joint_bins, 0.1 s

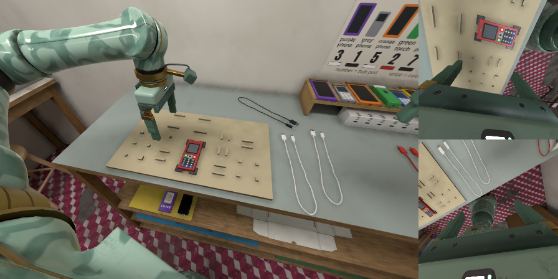R joints 143 38 -105 97 -98 121 -165, 471 -190 297, 0 0 -100, 0 -100 0, 110. L joints 118 69 -96 122 139 -117 18, 421 314 141, 0 0 -100, -96 -27 0, 110. Torso joints 255. Base. Head 28 47. Camera 172 38 439, 60 32 -73, 47 -88 0

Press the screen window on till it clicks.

128 128 128 128 128 128 128 255 128 130 128 129 128 127 127 255 128 128 128 128 128 128
